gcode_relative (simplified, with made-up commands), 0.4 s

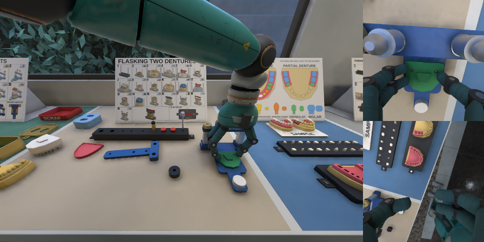R 333 -360 1041, 0 0 -100, -93 -36 0, 34, tips 0 -27 130, 12 25 130, -12 25 131. L 456 -131 835, -1 1 -100, 2 -100 -1, 45, tips 0 30 145, 12 -34 146, -12 -31 146. Base. Head 0 28. Camera 199 0 1070, 88 0 -47, 0 -100 0

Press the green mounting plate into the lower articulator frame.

T1 G91 G1 X0.0 Y0.0 Z0.0 A0.0 B0.0 C0.0 S34.5
T2 G91 G1 X0.0 Y0.0 Z0.0 A0.0 B0.0 C0.0 S54.0
T2 M100 (thumb) 0.0 14.9 2.5
T2 M100 (index) 0.0 -8.4 1.4
T2 M100 (middle) 0.0 -10.8 1.5
